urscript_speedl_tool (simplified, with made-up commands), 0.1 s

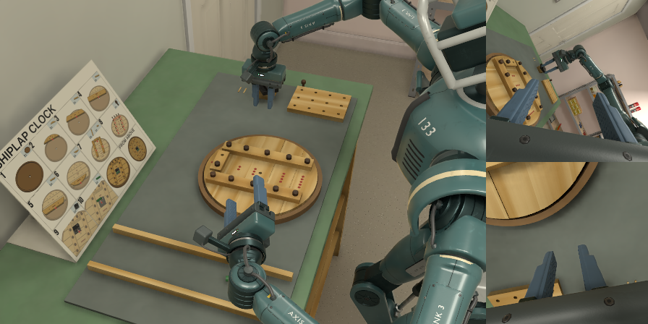R 45 950 1270, -1 100 0, -94 -1 34, 30. L -6 786 757, -1 0 100, 64 -77 1, 73. Base. Camera 1054, -1 68 73, 100 1 0

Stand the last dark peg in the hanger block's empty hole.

right: speedl(in_tool([-0.242, -0.053, -0.002, 0.00, 0.00, 0.00]), a=5)
right: rq_move(185)
left: speedl(in_tool([0.000, 0.000, 0.000, 0.00, 0.00, 0.00]), a=5)
left: rq_move(86)
set_base([0.000, 0.000, 0.00])
